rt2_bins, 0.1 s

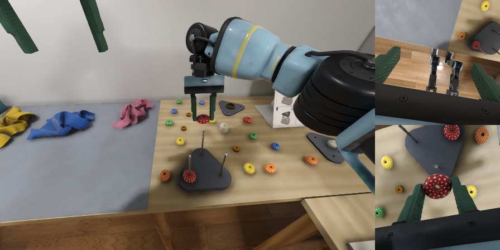R 581 -77 172, -37 -1 -93, 0 100 -1, 42. L 515 185 388, 0 0 -100, 0 -100 0, 110. Base. Head -4 41. Camera 228 -6 441, 76 -5 -65, -6 -100 0

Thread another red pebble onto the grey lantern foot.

0 123 128 128 128 128 128 180 128 128 128 128 128 128 0 128 128 128 128 128
